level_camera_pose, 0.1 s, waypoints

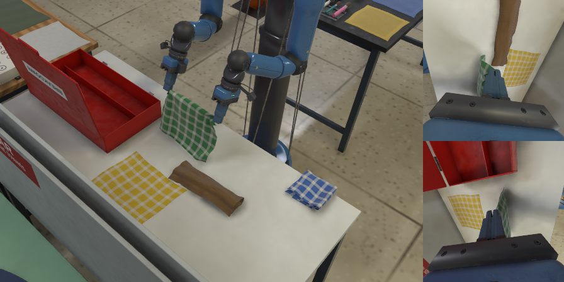R -137 1090 1326, -28 91 -30, 61 41 68, 2. L 51 1090 1154, -28 91 -30, -62 -41 -67, 2. Base. Camera 1305, 2 72 69, 100 -3 0
R466773581472591470561541568002 L513773538472591470438459433002 B500500500

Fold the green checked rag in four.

R472782589475593473562537569000 L519781546471590467440456433000 B500499500
